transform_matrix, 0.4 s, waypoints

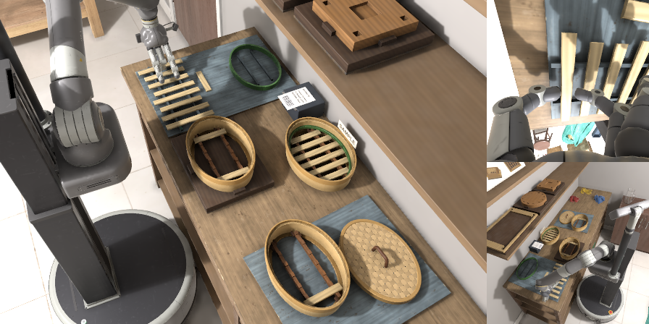R 389 477 851, 1 -17 -98, 6 -98 17, 24, tips 0 -25 158, 30 124 157, 0 22 160, -30 122 160. Base. Camera 148 -1014 2134, 23 57 -79, 93 -37 0
matrix: 0.998 0.060 0.006 0.389 0.060 -0.983 -0.174 0.477 -0.005 0.174 -0.985 0.851; gripper: 0.024; thumb: 0.000 -0.025 0.158; index: 0.030 0.124 0.157; middle: 0.000 0.022 0.160; ring: -0.030 0.122 0.160
base: 0.000 0.000 0.000

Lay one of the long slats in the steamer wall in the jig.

matrix: 0.998 0.061 0.007 0.389 0.061 -0.983 -0.172 0.476 -0.004 0.172 -0.985 0.841; thumb: 0.000 -0.024 0.158; ring: -0.030 0.126 0.156
